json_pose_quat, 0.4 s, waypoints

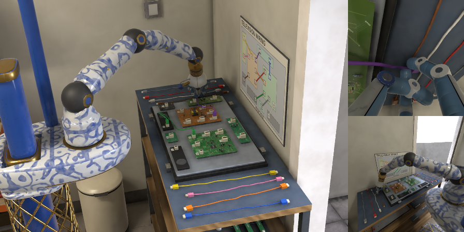R 599 406 19, 11 30 -95, 19 93 32, 16, tips 0 28 102, 9 5 147, -9 5 147. Base. Camera 118 -1570 1053, 15 86 -49, 98 -21 -6
{"arm": {"position": [0.599, 0.406, 0.019], "rotation": [0.041, 0.102, 0.981, 0.158], "gripper": 0.016, "thumb": [0.000, 0.028, 0.102], "index": [0.009, 0.005, 0.147], "middle": [-0.009, 0.005, 0.147]}, "base": [0.000, 0.000, 0.000]}

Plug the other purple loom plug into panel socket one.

{"arm": {"rotation": [0.039, 0.103, 0.981, 0.160], "gripper": 0.012, "index": [0.007, 0.004, 0.146], "middle": [-0.003, 0.003, 0.145]}}
